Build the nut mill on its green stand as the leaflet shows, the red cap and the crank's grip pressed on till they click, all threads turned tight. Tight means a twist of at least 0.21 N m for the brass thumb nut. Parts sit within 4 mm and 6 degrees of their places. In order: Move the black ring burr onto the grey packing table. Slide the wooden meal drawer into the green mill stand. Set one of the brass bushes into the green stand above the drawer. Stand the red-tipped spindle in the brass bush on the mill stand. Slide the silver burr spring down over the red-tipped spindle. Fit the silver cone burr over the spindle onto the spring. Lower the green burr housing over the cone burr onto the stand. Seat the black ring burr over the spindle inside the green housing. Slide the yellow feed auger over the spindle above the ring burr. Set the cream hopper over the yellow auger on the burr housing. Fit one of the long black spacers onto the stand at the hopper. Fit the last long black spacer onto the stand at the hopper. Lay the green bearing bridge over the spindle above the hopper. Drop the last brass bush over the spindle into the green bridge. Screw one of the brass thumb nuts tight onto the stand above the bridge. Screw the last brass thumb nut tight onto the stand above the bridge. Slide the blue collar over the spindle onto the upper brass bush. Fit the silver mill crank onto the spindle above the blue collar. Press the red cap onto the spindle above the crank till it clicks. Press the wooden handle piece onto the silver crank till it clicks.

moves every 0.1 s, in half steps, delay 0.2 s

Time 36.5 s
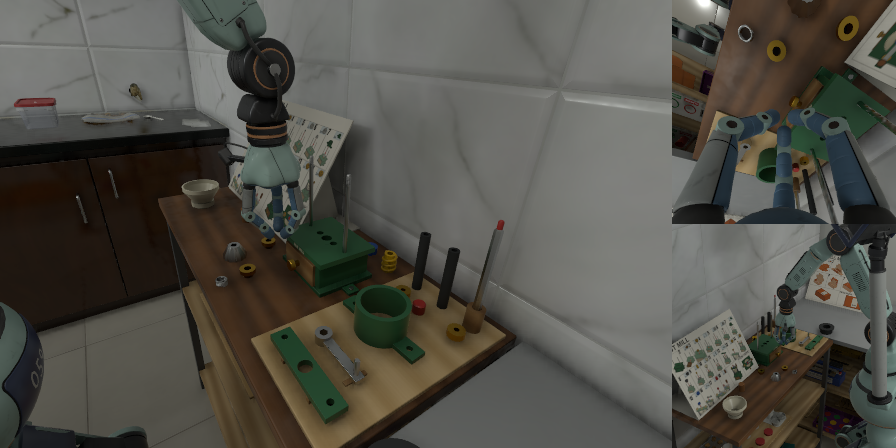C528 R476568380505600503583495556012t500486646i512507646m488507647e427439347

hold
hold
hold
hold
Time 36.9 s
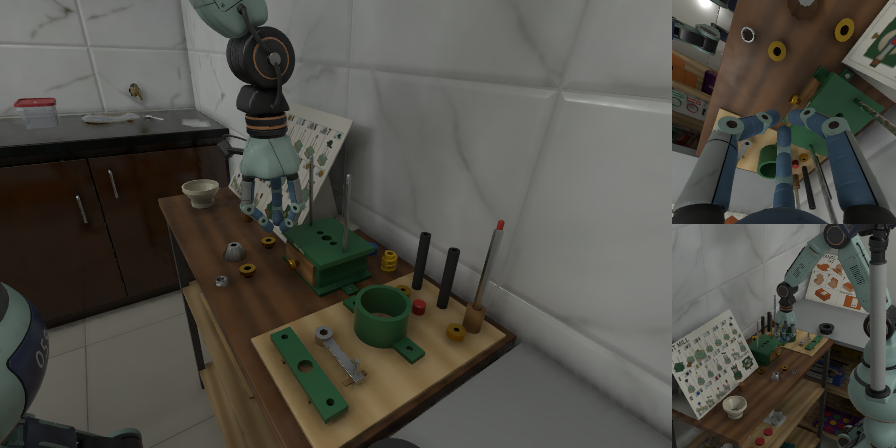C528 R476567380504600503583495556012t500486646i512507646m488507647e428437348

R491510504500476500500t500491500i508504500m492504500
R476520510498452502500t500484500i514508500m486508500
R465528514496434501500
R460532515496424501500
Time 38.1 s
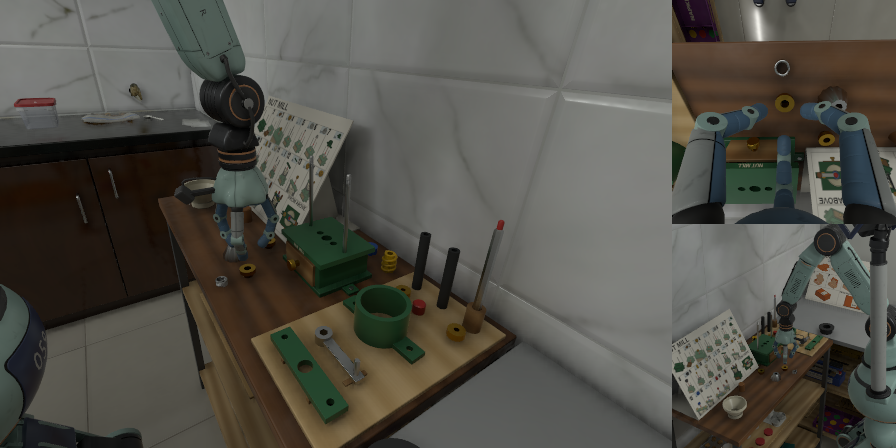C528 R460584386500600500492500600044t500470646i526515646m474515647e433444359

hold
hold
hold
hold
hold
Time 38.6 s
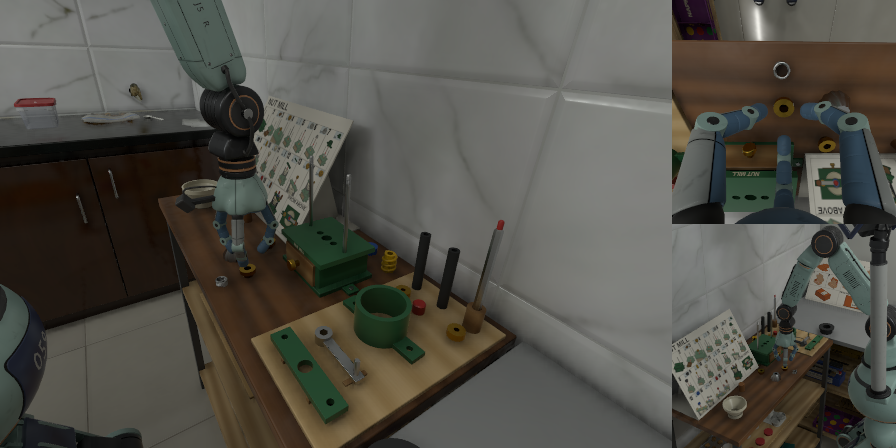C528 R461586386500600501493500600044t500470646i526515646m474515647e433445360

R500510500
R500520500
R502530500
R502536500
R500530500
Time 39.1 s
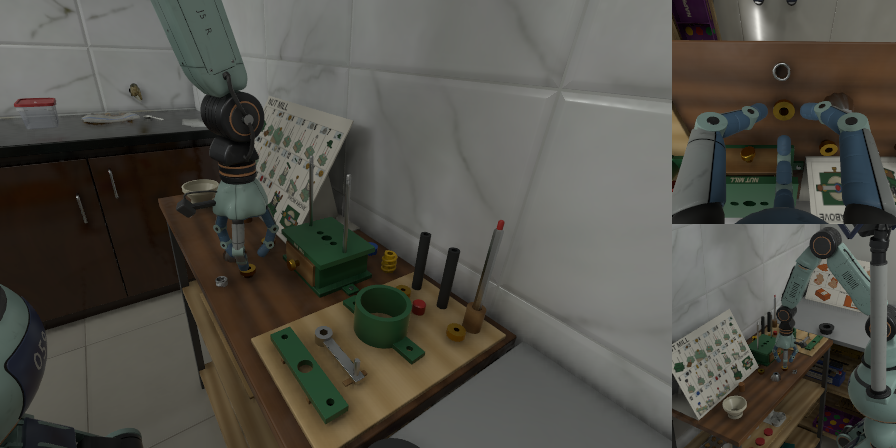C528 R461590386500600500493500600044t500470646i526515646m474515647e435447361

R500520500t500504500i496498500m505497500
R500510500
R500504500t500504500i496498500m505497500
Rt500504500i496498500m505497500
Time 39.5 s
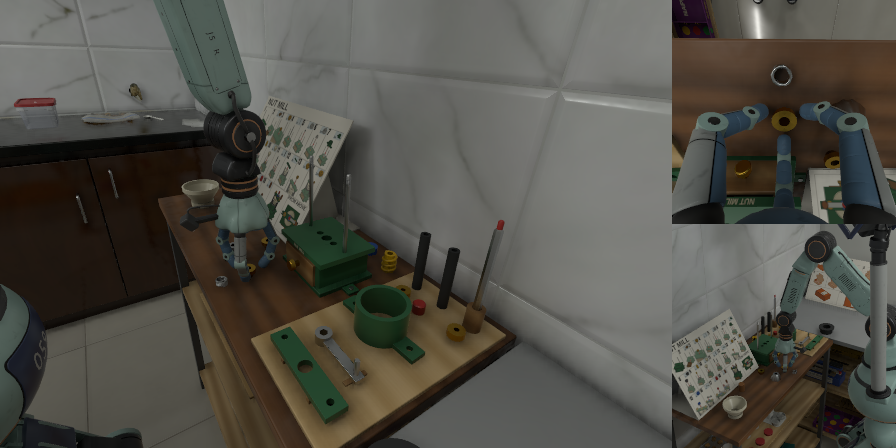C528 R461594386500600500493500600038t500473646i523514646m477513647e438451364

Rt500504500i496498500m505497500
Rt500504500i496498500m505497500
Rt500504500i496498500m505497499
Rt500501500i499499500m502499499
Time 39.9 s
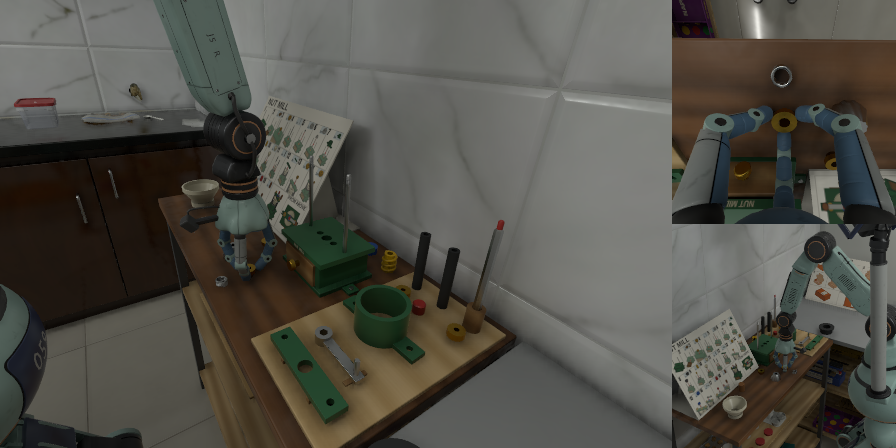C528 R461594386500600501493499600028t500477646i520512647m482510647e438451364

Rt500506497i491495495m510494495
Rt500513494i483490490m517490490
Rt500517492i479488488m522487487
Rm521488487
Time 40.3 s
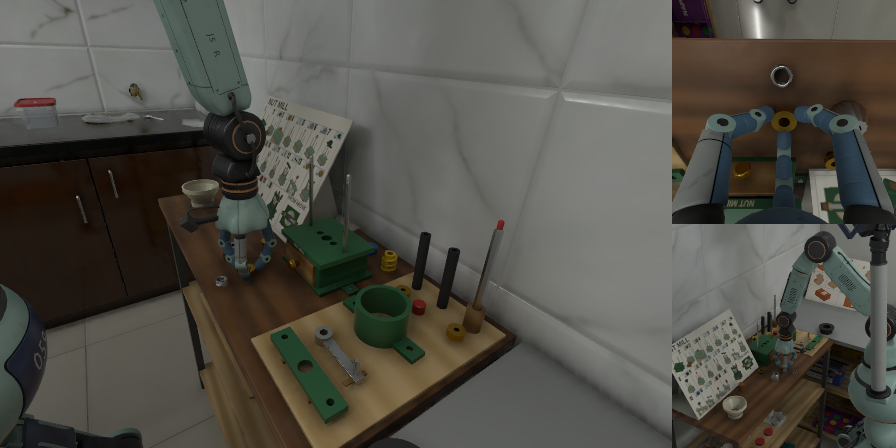C528 R461594386500600501493499600025t500479646i518510646m484509646e438451364

Rm520489488
hold
hold
R502482500
R506462499
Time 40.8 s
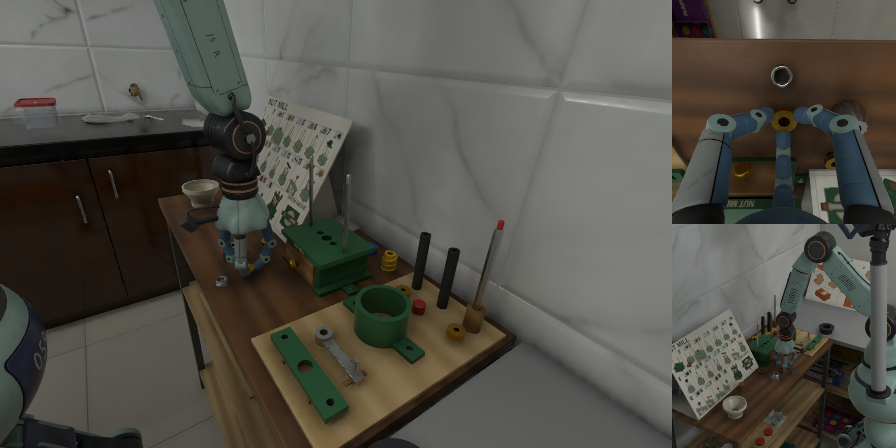C528 R461594386500600501493499600024t500479646i518511646m485508646e438451364

R524442494500498500500
R545428490500494500500
R562420488500492500500i480487488m520491489
R568418487500492502500
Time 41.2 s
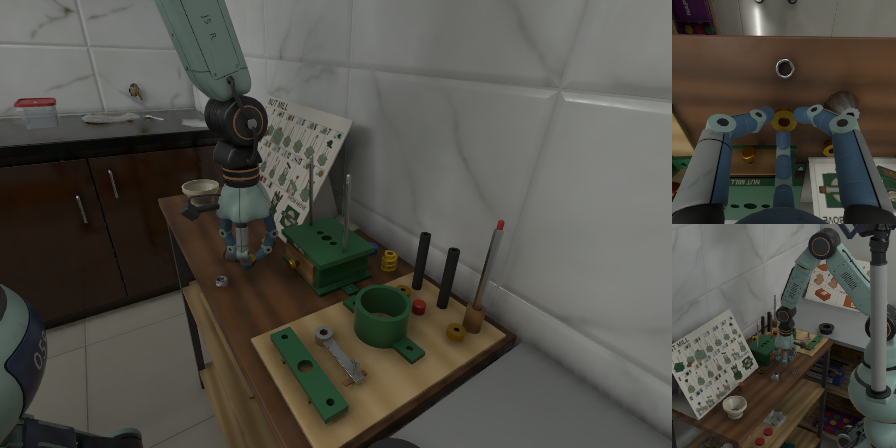C528 R466583385500600501491499600024t500479646i518511646m485508646e434444357

R570416487500492500500
R569416489500492500500
R565418502500492500500
R561426520500492500500
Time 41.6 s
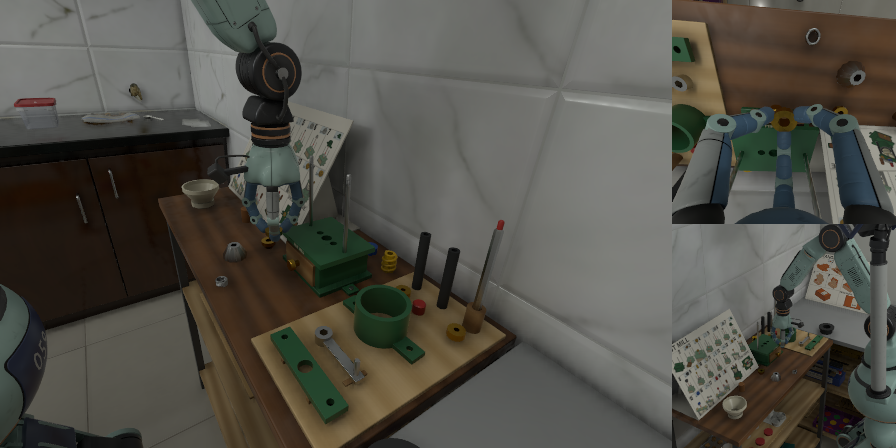C528 R479567383500600501485499599024t500479646i518510646m485509646e431439349

R562454547498490500500
R560486567498490500500m518488489
R552524567500490500500
R541554551500492498500
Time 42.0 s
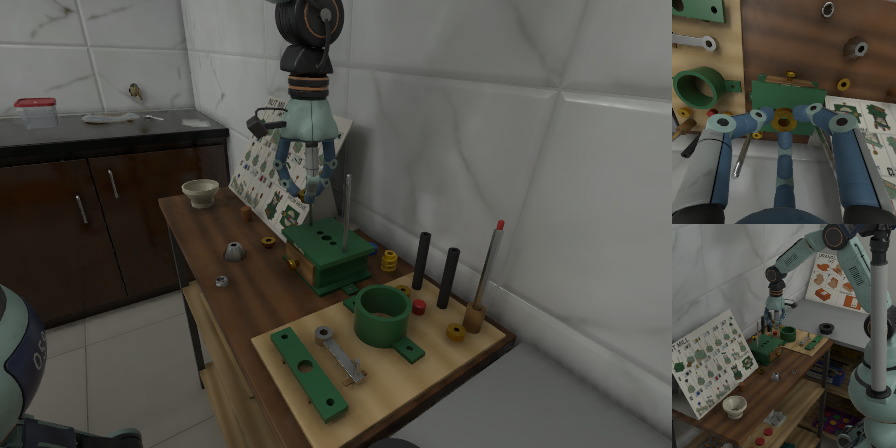C528 R493554389499600500478499598024t500479646i519508646m486510646e435442352

R523576527t500517492i478491489m517487489
R506582509
R500568502
R498544500
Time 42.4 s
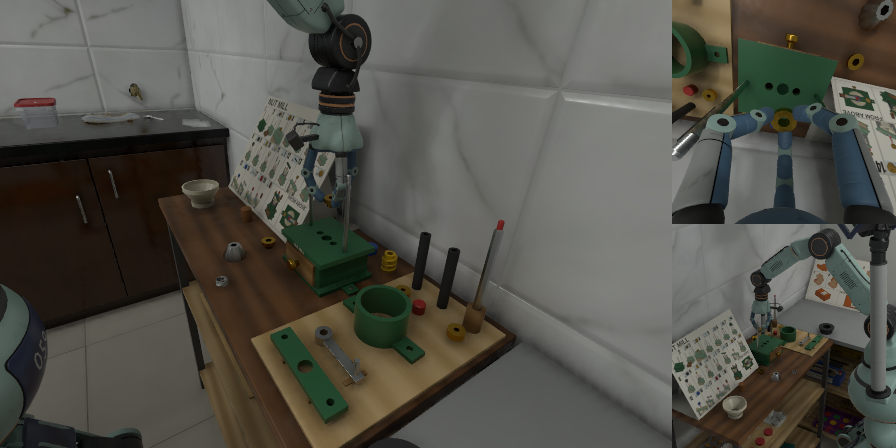C528 R500566398499600500474500597024t500479646i519509646m485509646e444453359

R498520500
Rt500512495i486493494m512491494
hold
Ri485493493
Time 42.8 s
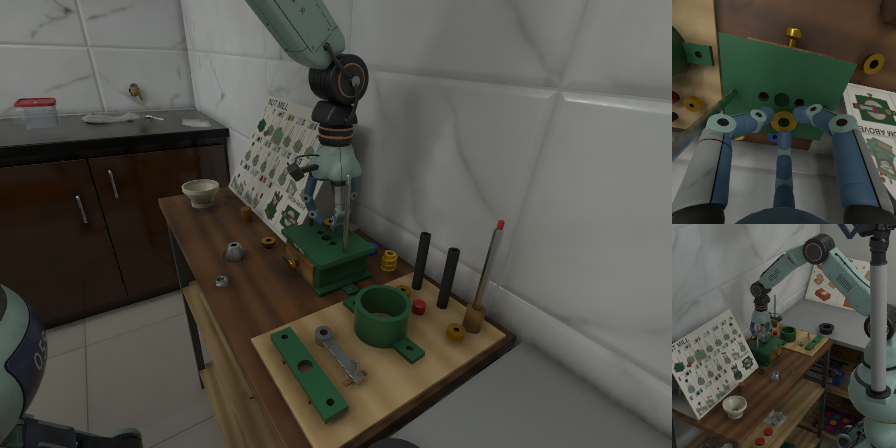C528 R500574398500600500474500597024t500479646i518510646m485509646e446455360

Rm513491493
hold
hold
hold
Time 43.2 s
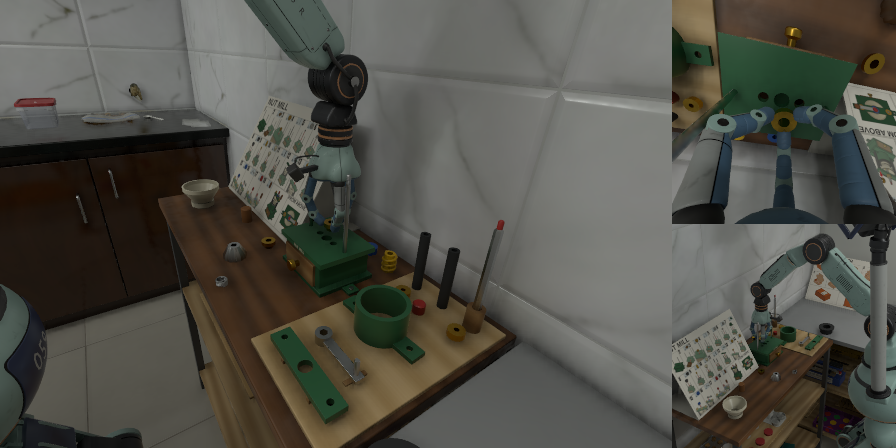C528 R500574398500600500474500597024t500479646i518510646m484509647e446455360

hold
R498502498
R497502493
R496504491
R494504491
R493504493500500498500
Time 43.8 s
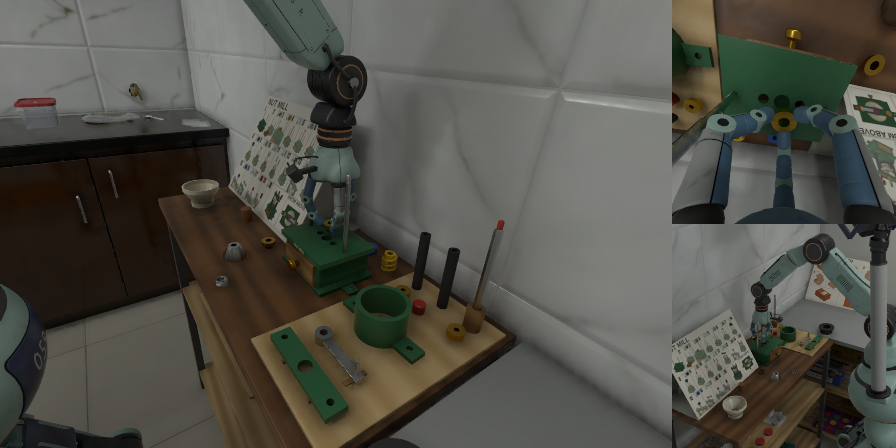C528 R500575397500600500474500597024t500479646i518510646m484509647e446455360

R493504493
R493504493
R497506493
R500508498
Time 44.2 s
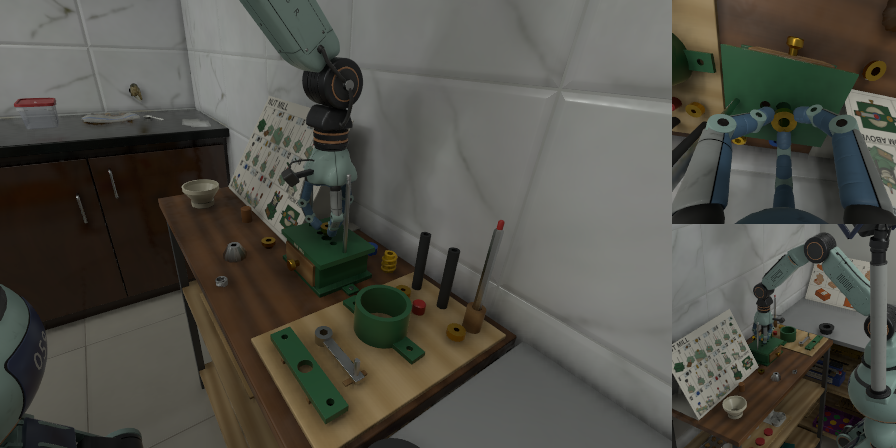C528 R498576396501600501474500597024t500479646i518510646m484509647e445454359

R500508500
hold
R500502500
R500504500
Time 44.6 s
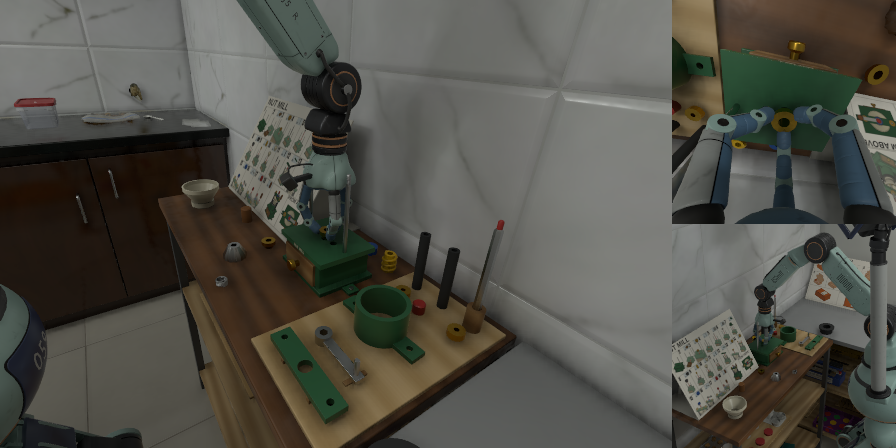C528 R498577395501600501474500597024t500479646i518510646m484509647e445454359

R500506500
R500506500
hold
hold
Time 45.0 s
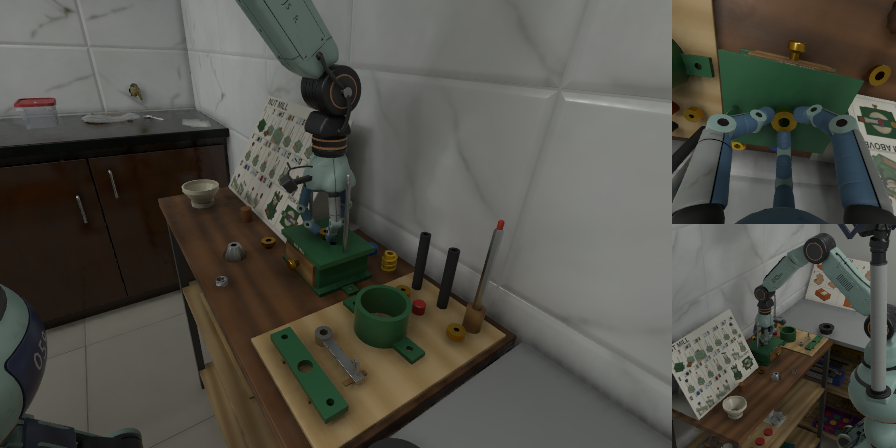C528 R498578395501600501474500597024t500479646i518510646m484509647e446455360

hold
Rt500506498i493496497m507495497
Rt500501500i499500500m501500500
Rt500498500i502501500m498501500
Rt500496500i503502500m497502500
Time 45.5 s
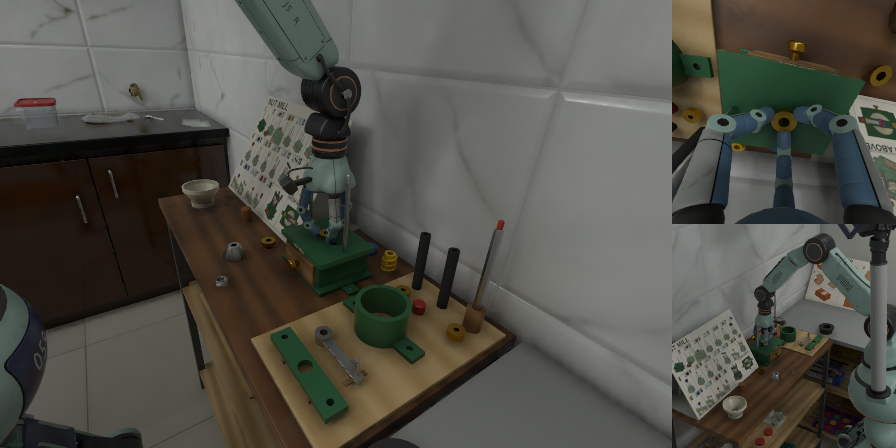C528 R498578395501600501474500597026t500478647i519511646m483509647e446455360

Rt500496499i504502499m496502499
Ri502501500m494503500
Rt500499500i502501500
Rt500499501m497502500
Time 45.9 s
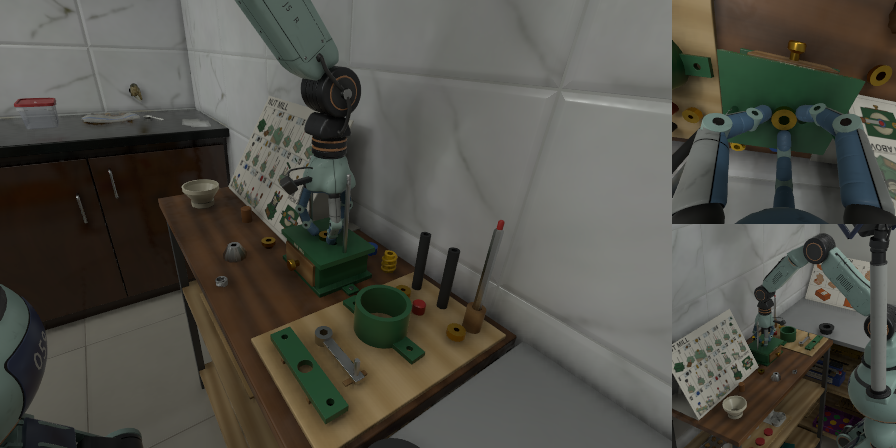C528 R498578395501600501474500597035t500474646i522513646m479512647e446455360

hold
hold
R500484500
R500464500
R498436500
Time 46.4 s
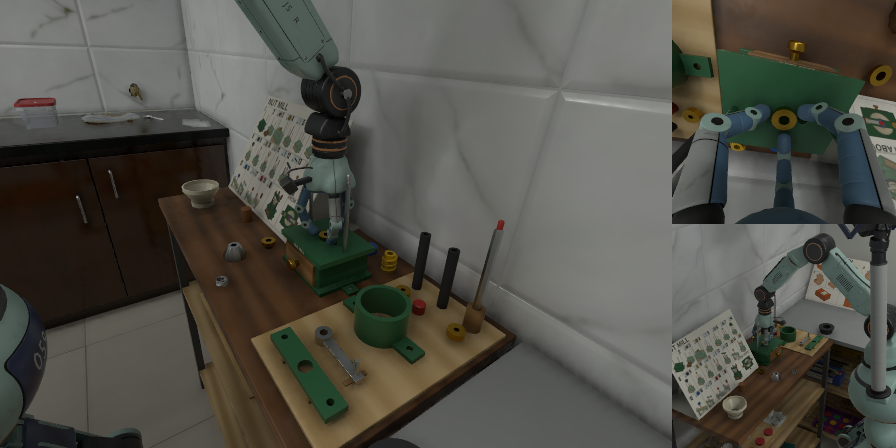C528 R498578395501600500474500597038t500473647i523513646m476514647e445455359

R500414500
R500400500
R500396500
R500394500
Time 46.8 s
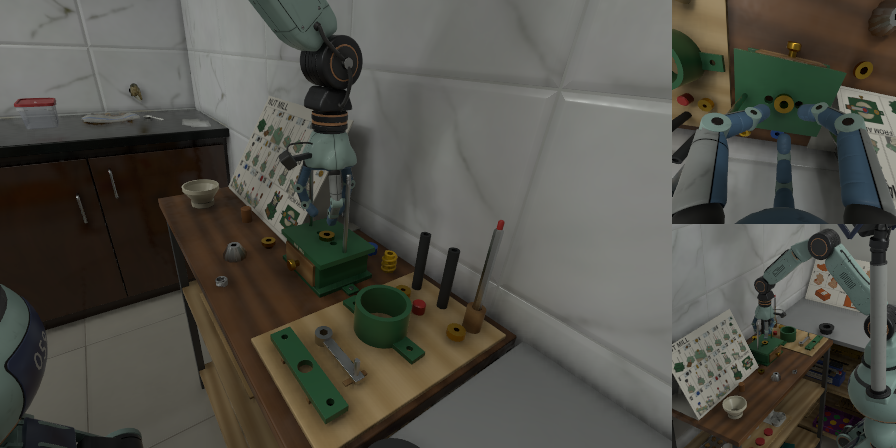C528 R498563395501600501474500597038t500473647i523513646m476514647e439446355

R505400497t500506500i496498500m505497500
R521424486500506502500
R542454472500514502500t500505500i496498500
R568480456500522500500t500503499i498499499m503498499
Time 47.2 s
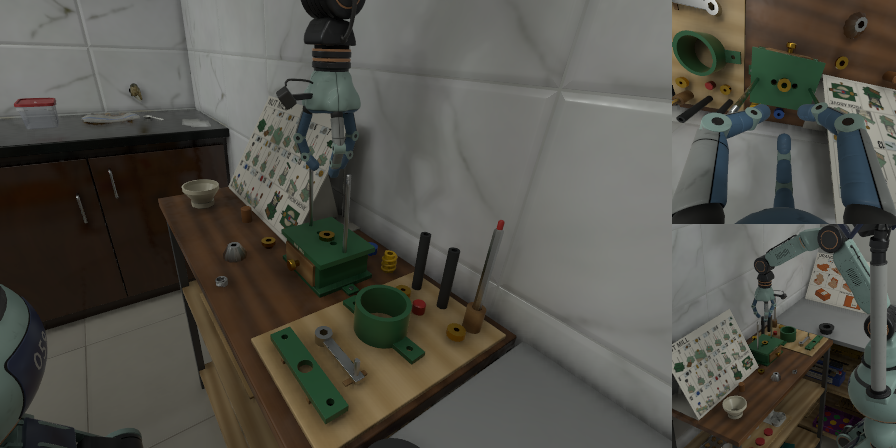C528 R499541394501600501475500597033t500476647i522512646m478513647e433440350

R584494445500528500500t500508497i491495497m509494496
R589502440500530500500t500501500i499499500m501499500
R589504438500532500500t500498501m499501501
R589504438500532500500
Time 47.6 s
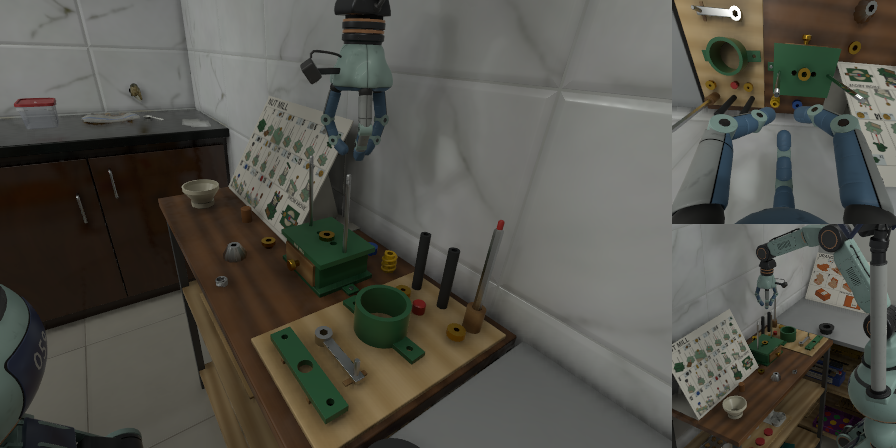C528 R514536384500600501492499600019t500483645i516509645m485508645e441445348

R591502438498530500500i501501501
R591502438498530500500
R589504440500530500500
R589504440500530498500
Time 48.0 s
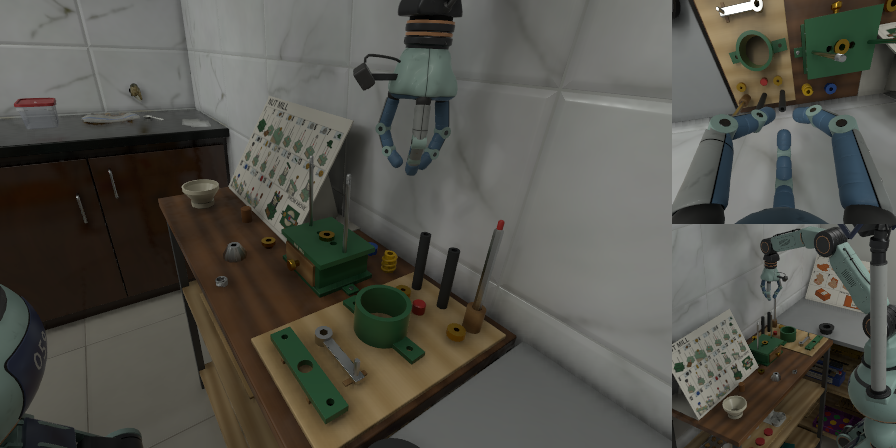C528 R533537371500600500516500599025t500480647i518510646m483510646e455456344

R586504443500528498500
R570510455500524500500
R552516465498518500500
R528524481498510498500
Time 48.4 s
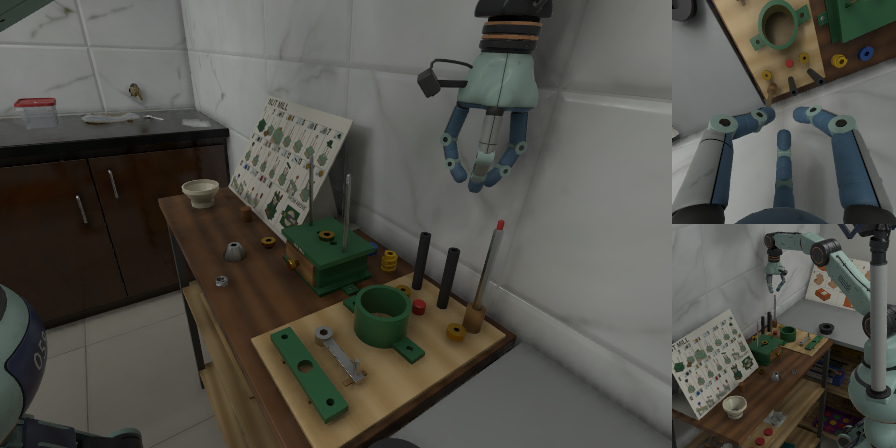C528 R552538358499600501537500593025t500480647i518510647m483510646e469475339

R511528494
R502518500
hold
hold
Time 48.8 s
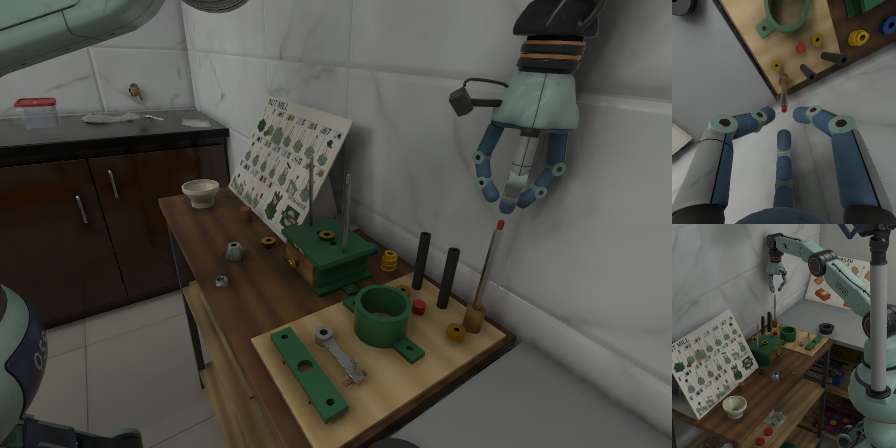C528 R557543354500600500543500590025t500480647i518510647m483510646e472482337

hold
hold
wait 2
R500512500
R502526500
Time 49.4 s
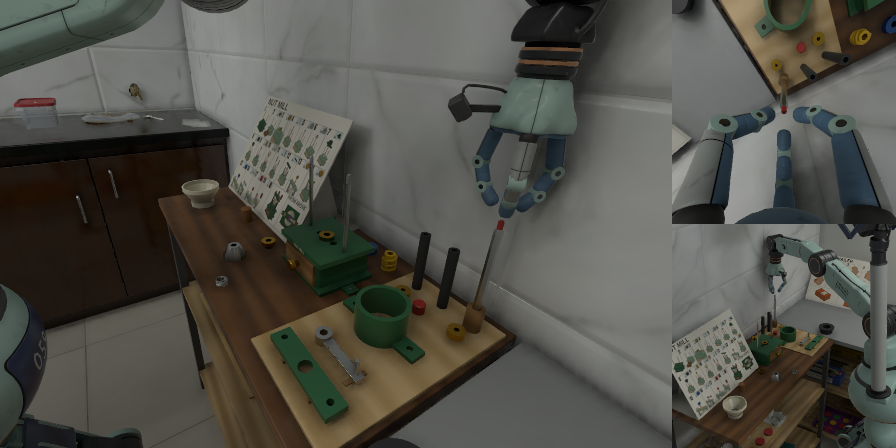C528 R557543354500600500543500591025t500480647i518510647m483510646e472481338

R502536500
R500540500
R500542500
R500542500
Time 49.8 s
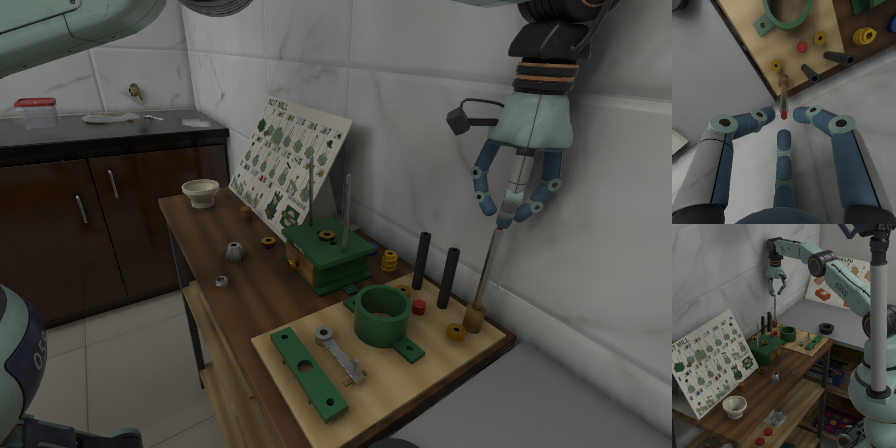C528 R557549354500600500543500591025t500480647i518510647m483510646e472482338

R500536500
R500528500t500505500i496497500m504498500
R500514500
Rt500505500i496497500m504497500
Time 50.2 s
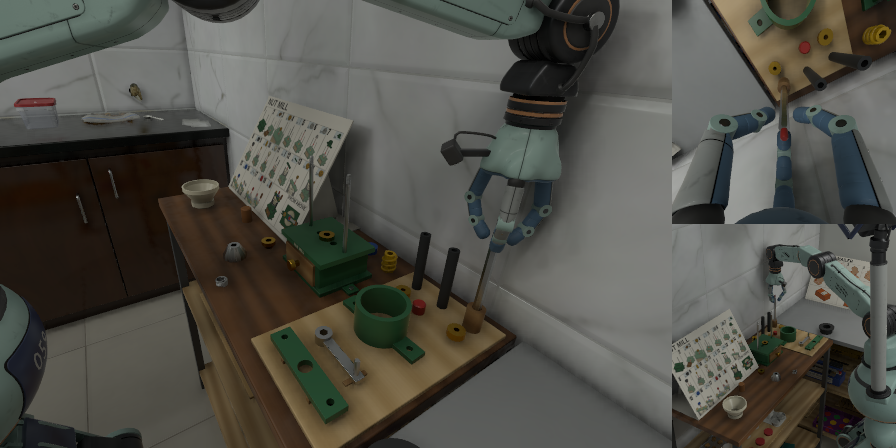C528 R557557354500600500542500591025t500480647i518510647m483510646e472484338

Rt500505500i495498500m504497500
Rt500505500i495498500m504497500
Rt500505500i495497500m505498500
Rt500505500i495497500m505498500
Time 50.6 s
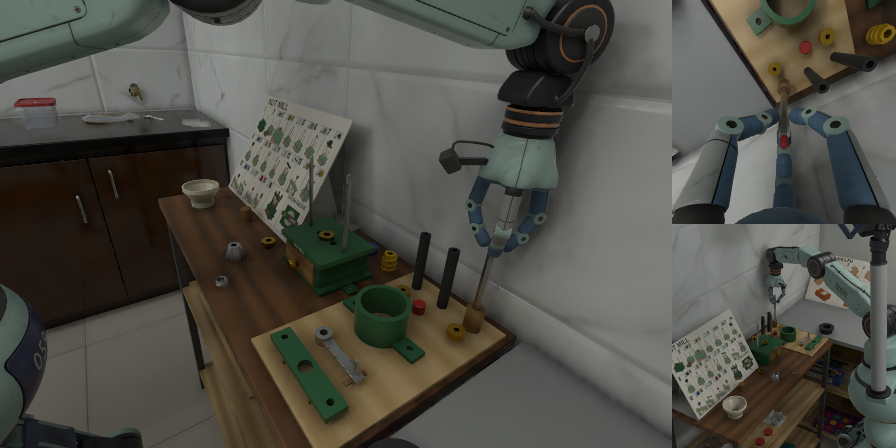C528 R557559354500600500542500591012t500487647i512507647m488507647e472484338

Rt500504498i495497497m505498497
Rt500509494i488493492m511493492
Rt500514491i482489487m518489487
Ri481489487
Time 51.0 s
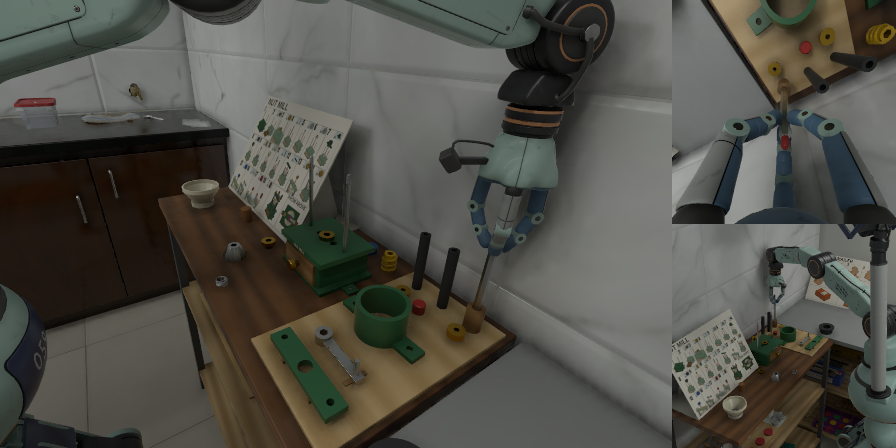C528 R557558354500600500542500591007t500489647i510506647m490506647e472484338

Rt500514492m518490488
hold
hold
R500482500
R500460500
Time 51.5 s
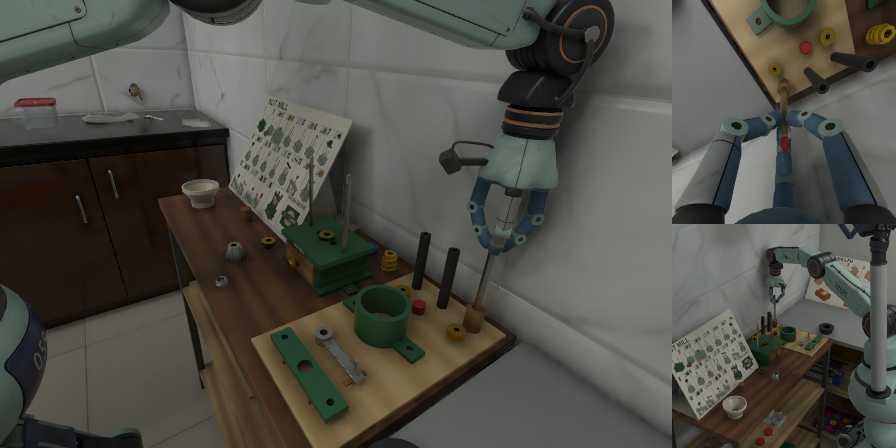C528 R557559354500600500542500591006t500490646i509506646m490505646e472484338

R498434502
R493412505
R481402515
R467402524
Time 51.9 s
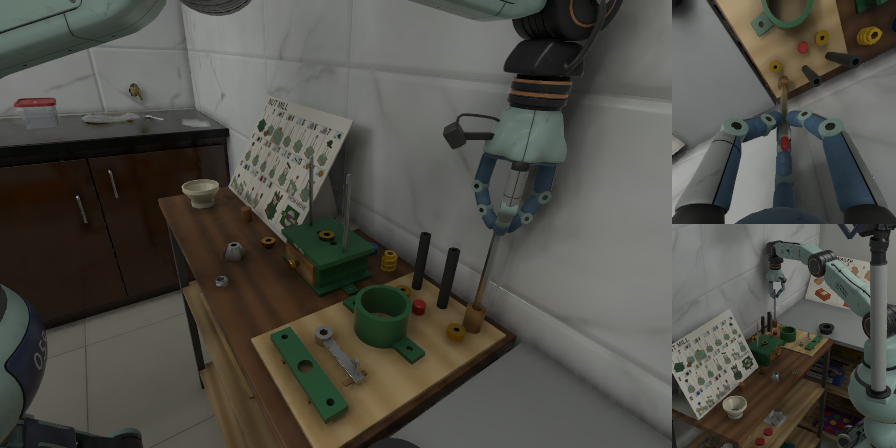C528 R557545354500600500542500591006t500490646i509506646m490505646e471480338

R458400528
R455402530
R453408534
R450412537
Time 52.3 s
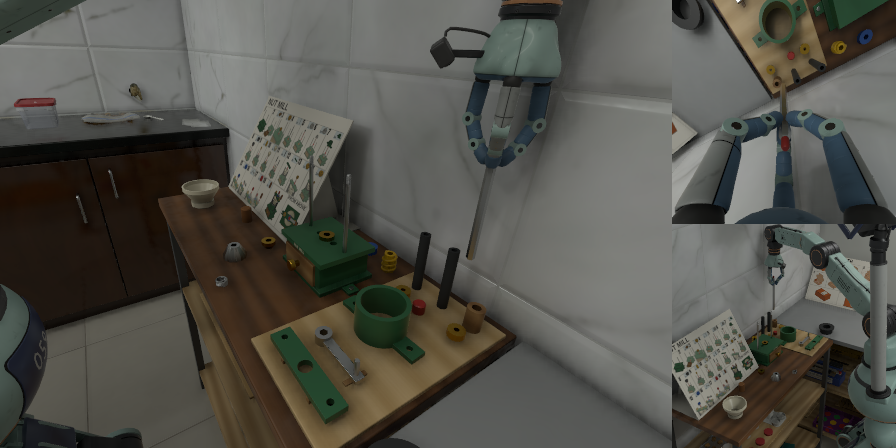C528 R547522361501600500543500590006t500490646i509506646m490505646e464467340

R439424543
R427438551
R418460557
R412480562
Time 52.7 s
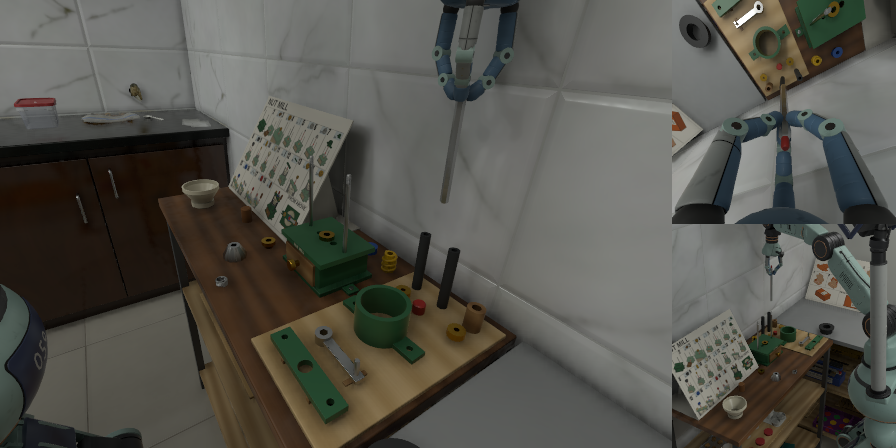C528 R536508370501600500543500590006t500490646i509506646m490505646e453454343

R412494564
R412506562
R420530558
R429554551
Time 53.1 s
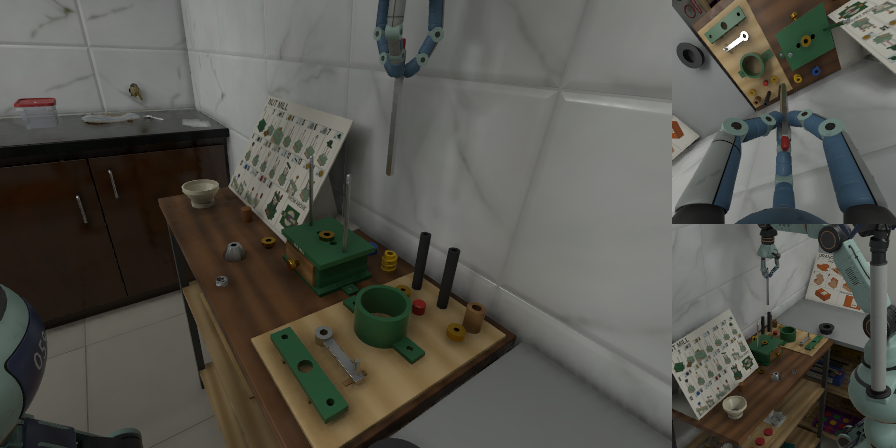C528 R517506384501600500543500591006t500490646i509506646m490505646e438442346

R445576540
R460590529
R471594521
R479584514
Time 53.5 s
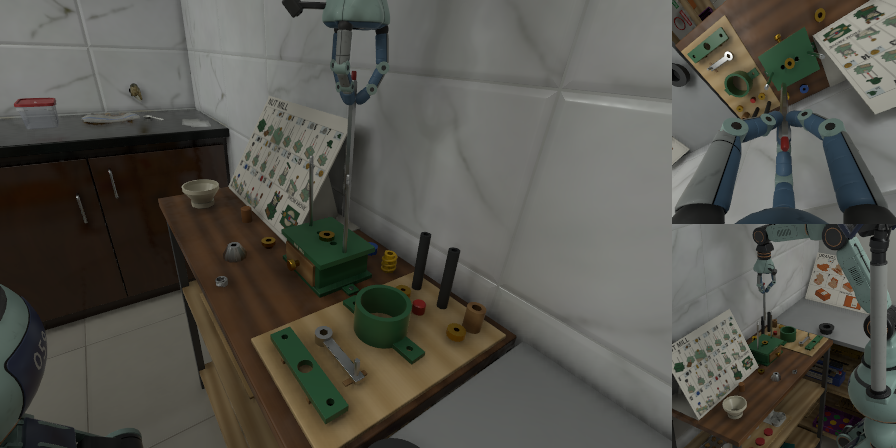C528 R504522393500600499542500591006t500490646i509506646m490505646e432439349

R488562508
R495542503
R500520500
hold
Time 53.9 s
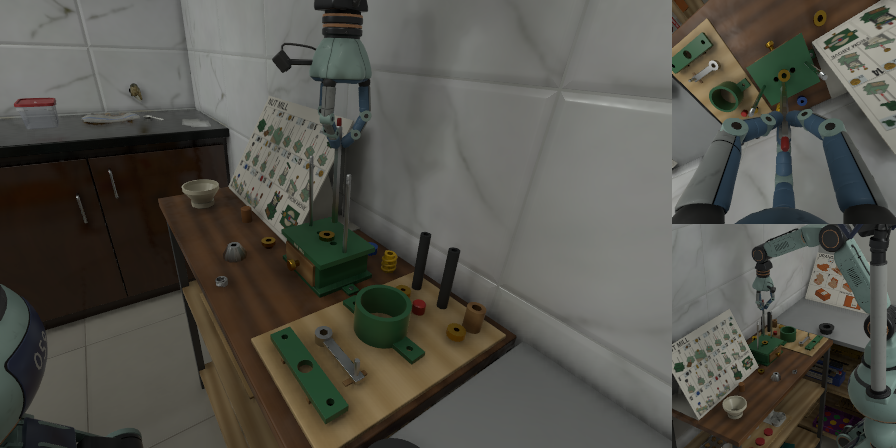C528 R501536395500600500542500591006t500490646i509506646m490505646e434441351

hold
hold
hold
hold
